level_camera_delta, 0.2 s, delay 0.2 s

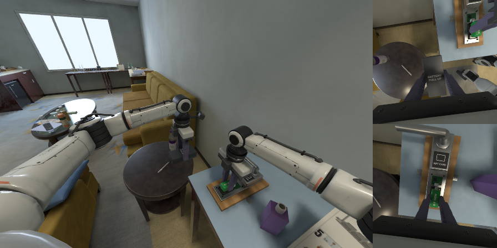R 180 505 330, 0 100 0, 40 0 -92, 28. L -17 437 445, 0 100 0, 40 0 -92, 55. Base. Camera 575, 0 52 86, 100 0 0

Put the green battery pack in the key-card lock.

R500509500500500500472 L500500500500500500490 B500500500
